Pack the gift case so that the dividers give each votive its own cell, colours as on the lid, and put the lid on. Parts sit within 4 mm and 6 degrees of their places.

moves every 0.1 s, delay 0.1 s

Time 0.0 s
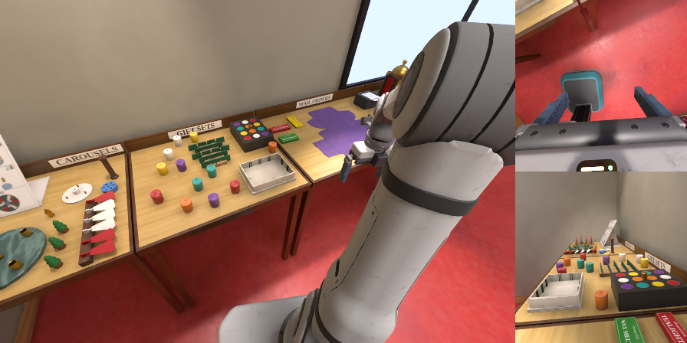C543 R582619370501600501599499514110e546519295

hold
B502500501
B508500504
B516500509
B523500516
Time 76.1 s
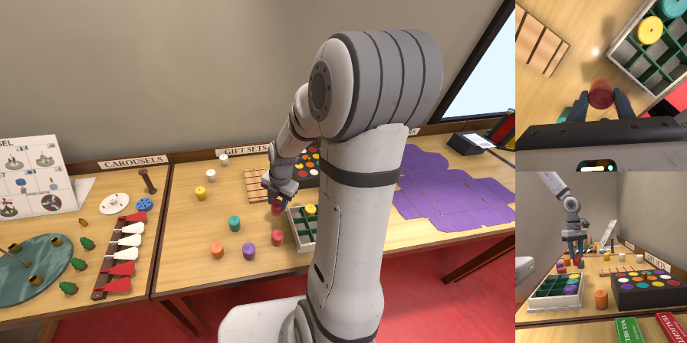C543 R525650368500600500581500442041e531522306

R542505507
R528505505
R514504503
hold
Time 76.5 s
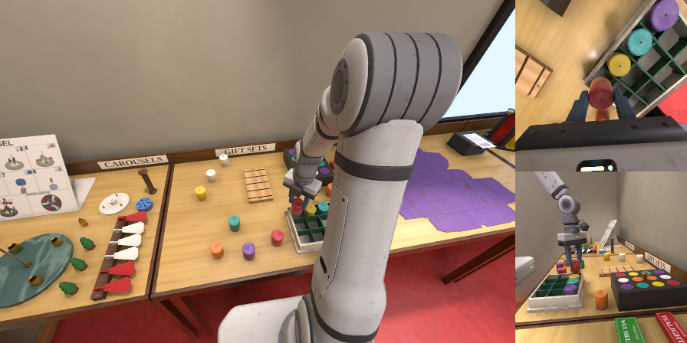C543 R538652370500600500581500442041e536523309

R500500500500500500500
hold
hold
R500503500
R499506500
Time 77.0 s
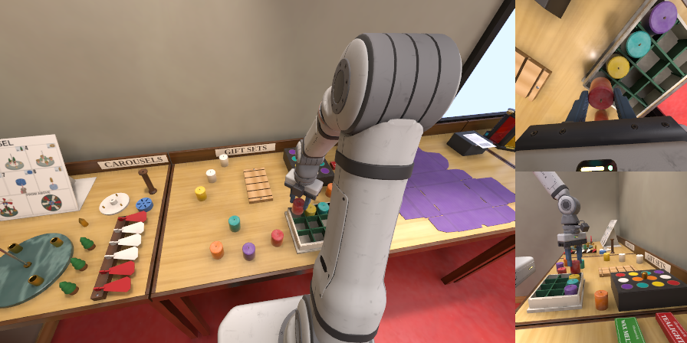C543 R538652370500600500581500442041e536523310

R499511500
R500515500
R500516500
R500515501
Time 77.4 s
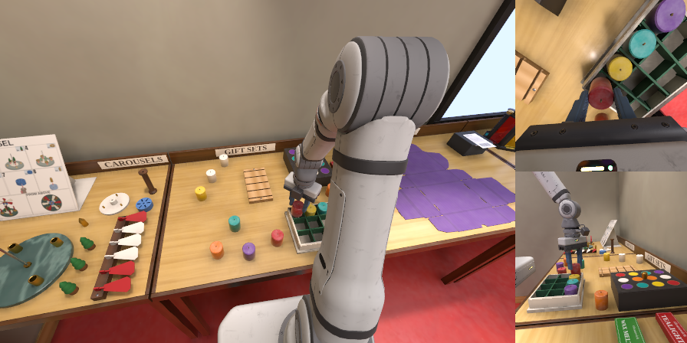C543 R538657370500600500581500442041e536525314

R500512500
R500509500
R500505500
R500503500500500500509
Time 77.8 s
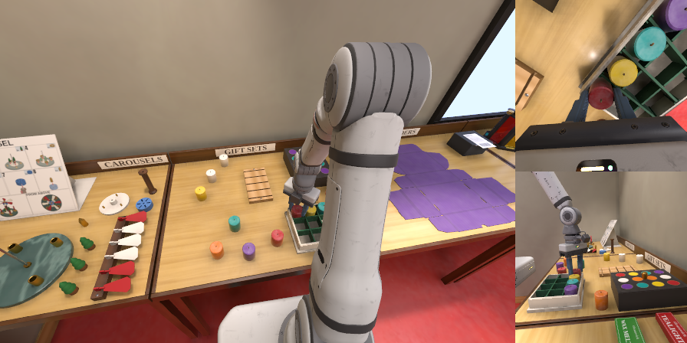C543 R538662370500600500581500442041e536527318

hold
hold
hold
R500498500
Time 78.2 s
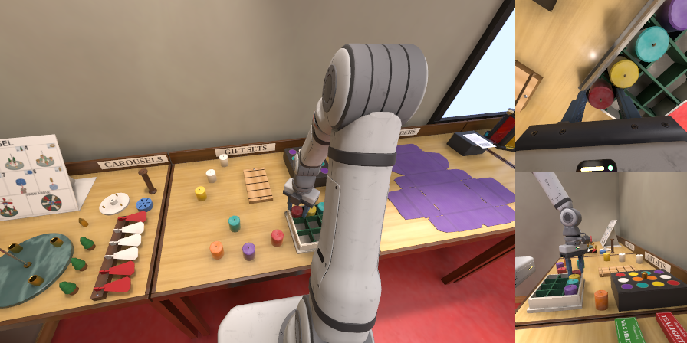C543 R538663370500600500581500442050e536527318

R500493500
R500487500
R498485502501499500500
R494485507501498500514
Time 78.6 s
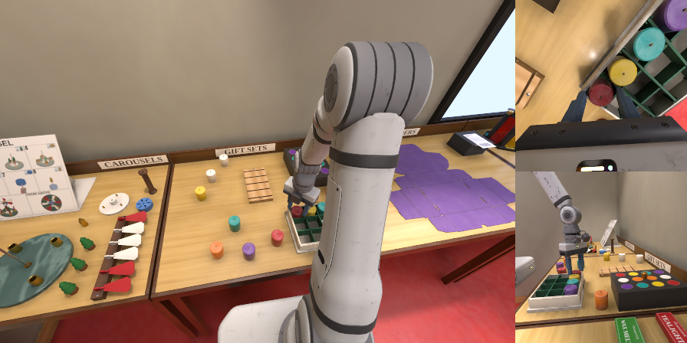C543 R538659370500600500581500442050e536525314

R485489516500497500500
R475492525500495500500
R466496535501492500500
R460499542501490500500
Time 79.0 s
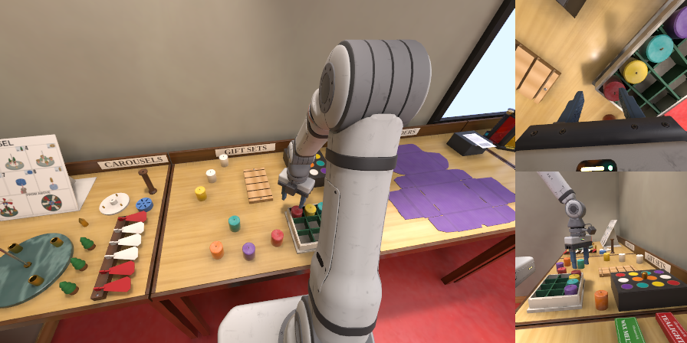C543 R532655376500600501584500446063e533526316

R456501545501490500500
R455502546501490500500
R455502546502490500500
R455502547502490500500
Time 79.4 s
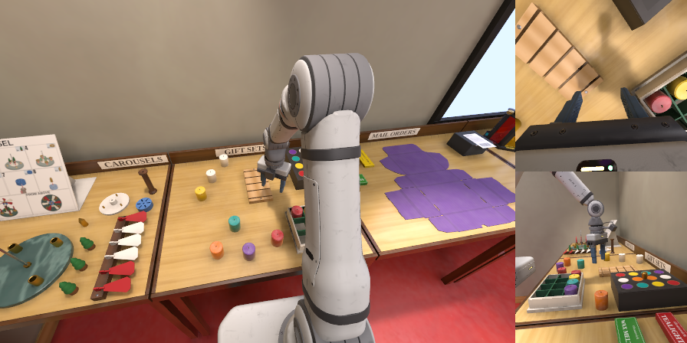C543 R514655395501600502591500458064e525533327

R455503547502490500500
R455503546501490500500
R456502546501490500500
R456502547502490500500
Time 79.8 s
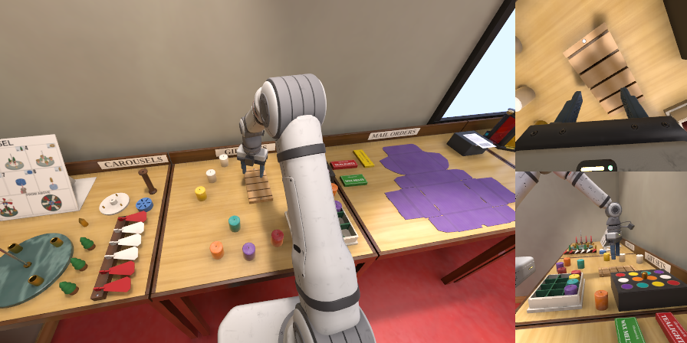C543 R494656415501600503596500472064e515545339

R455503547502490500500
R455503546502490500500
R458502543502490500500
R463502539502491500500
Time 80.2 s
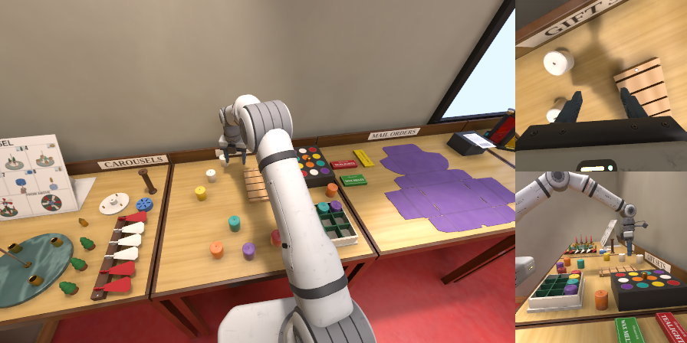C543 R475657434501600505599500487064e504563351

R472502531501493500500
R480503521501496501500
R490501511501498501500
hold
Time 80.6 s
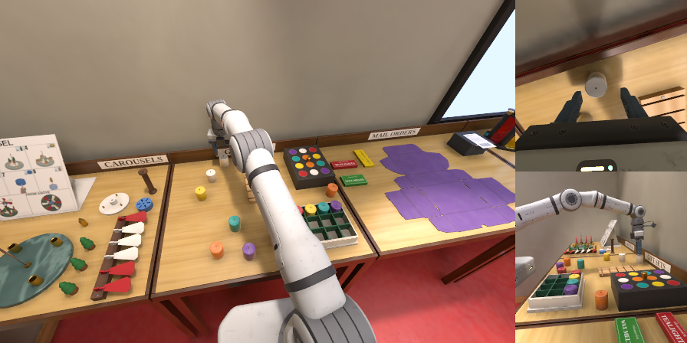C543 R462658447501600506600500497064e497585359

hold
hold
hold
hold
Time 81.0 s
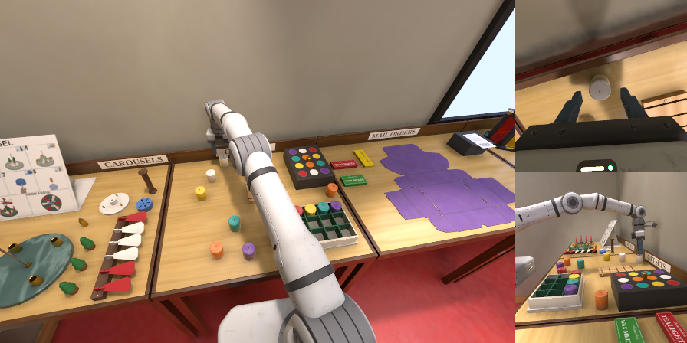C543 R461658448500600507600500498064e497587359

R499505500
R497512500
R497516500
R499516500
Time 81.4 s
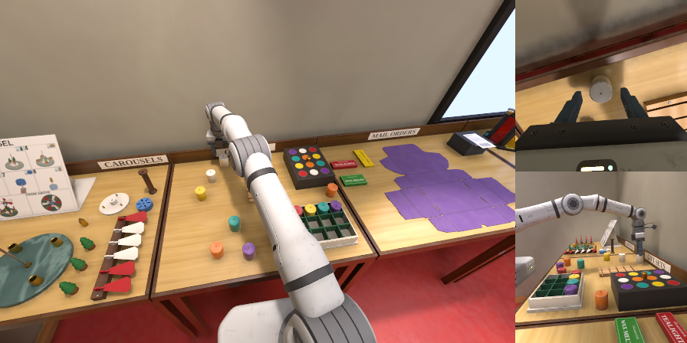C543 R460662448500600507600500498064e496589360

R501512500
R501507500500500500474
hold
hold
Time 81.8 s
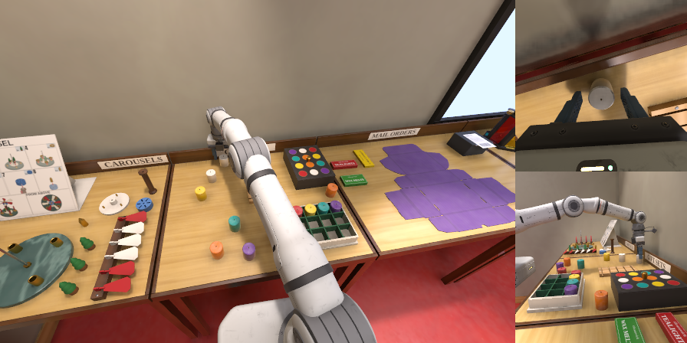C543 R461666448500600507600500498060e496591360

hold
hold
hold
R500499499
R503494497
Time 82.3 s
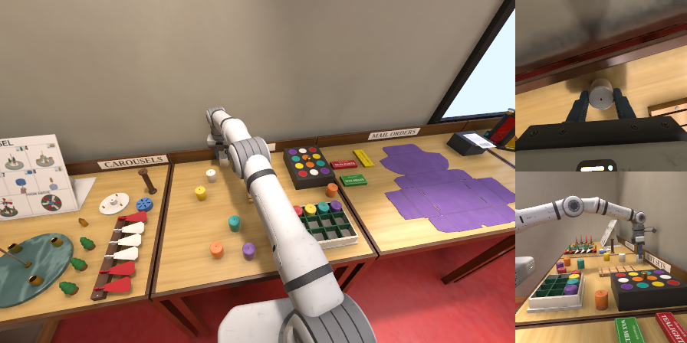C543 R461666448500600507600500498041e496590360

R507489495500501500500
R518484488500503500500
R528482479500504500500
R540481470500506500500
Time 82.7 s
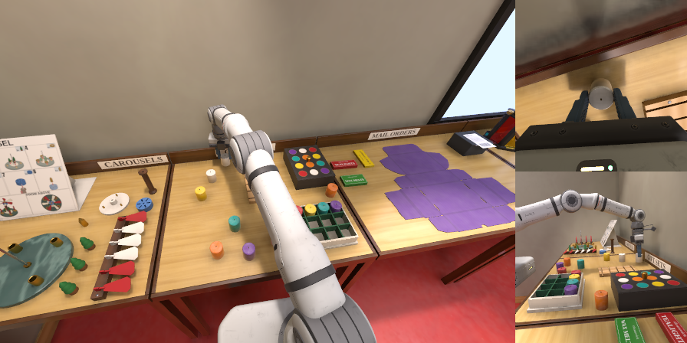C543 R466661445500600507600500495041e501575356

R548484464500507500500
R553488461500508500500
R553490460500508500500
R553491460499508499500
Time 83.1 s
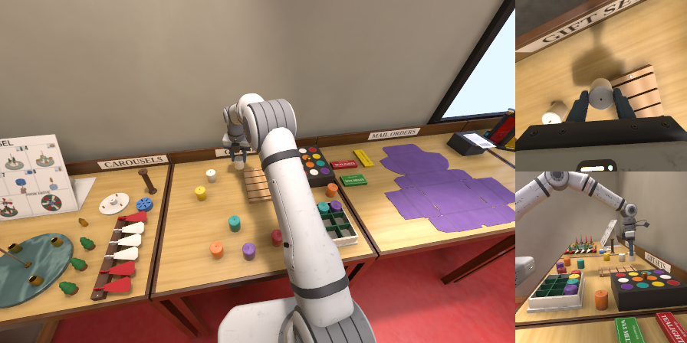C543 R486655430501600508599501484041e512552345

R553491460499508499500
R554491460499508500500
R554491460499508500500
R553491461499508499500
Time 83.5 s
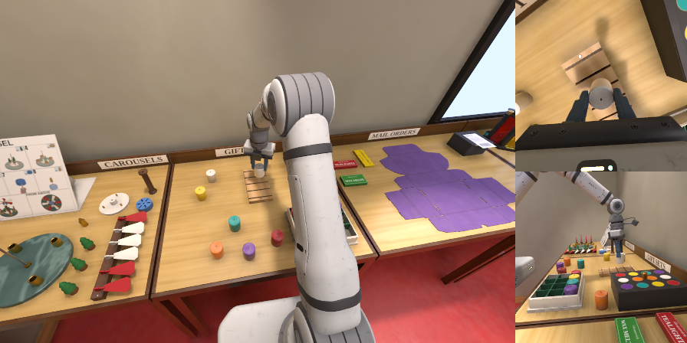C543 R506652415501600507597501474041e521540336

R553491461499508499500
R553491461500508500500
R553491461500507500500
R553492461499507499500
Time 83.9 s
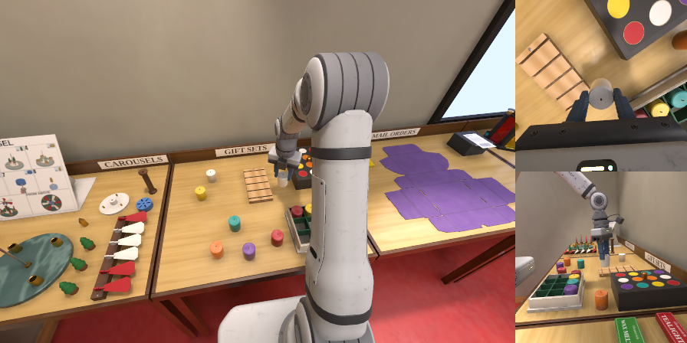C543 R529648398502600507593501463041e532530323

R553494461499508499500
R553496461499508500500
R553498462500508500500
R552500463500508499500
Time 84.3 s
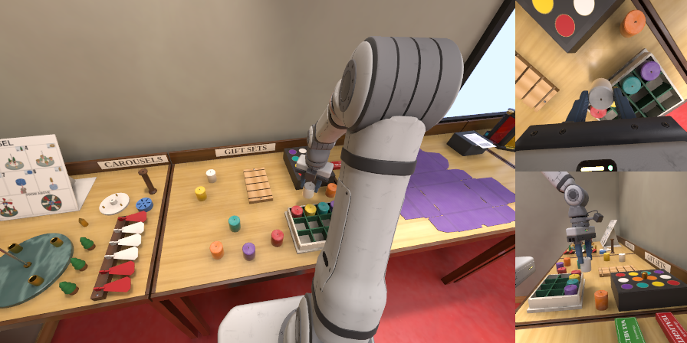C543 R554646380503600507588501452041e542523308

R549502465499507499500
R540506471499506500500
R531511479499505500500
R519513488
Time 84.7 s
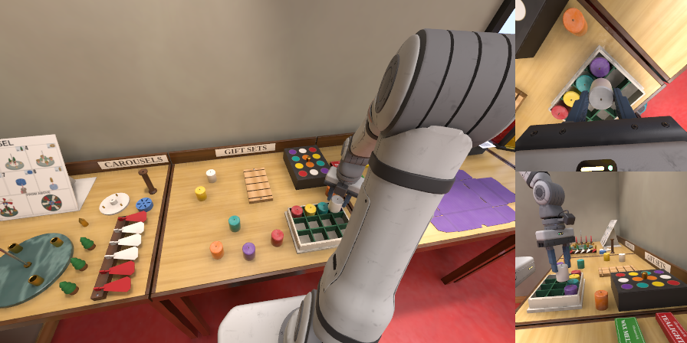C543 R573647366503600506582501443041e548522303

R508513495
R502508499
R501503500
hold
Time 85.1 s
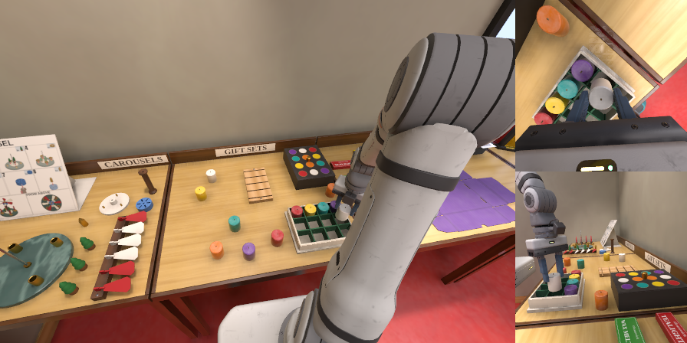C543 R577652363504600505582500442041e550523305

hold
R501502500
R502506500
R501512500
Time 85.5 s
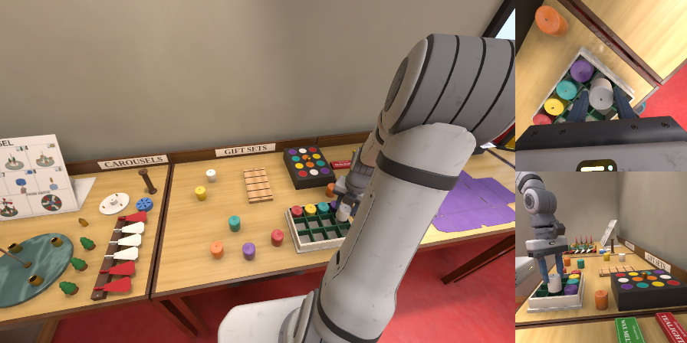C543 R577653364504600506582500442041e551523306

R500515501
R500516501
R500516500
R500513499
